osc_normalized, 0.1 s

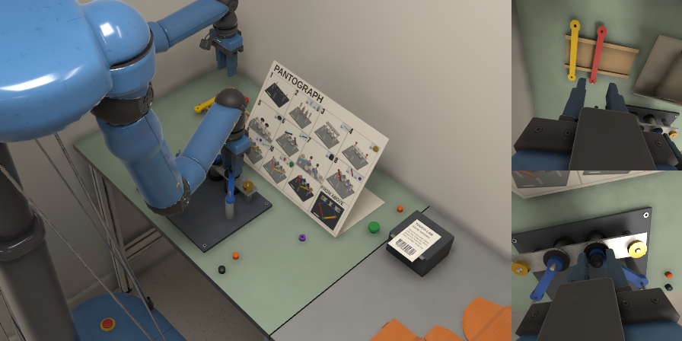R 462 -48 876, 0 0 -100, -1 -100 0, 30. L 667 210 959, 1 0 -100, 0 -100 0, 34. Base. Camera -340 -1011 2146, 47 51 -72, 74 -67 0

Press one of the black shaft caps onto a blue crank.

[0.000, 0.000, 0.002, 0.000, 0.000, 0.000, 0.30, 0.000, 0.000, 0.000, 0.000, 0.000, 0.000, 0.28, 0.000, 0.000, 0.000]
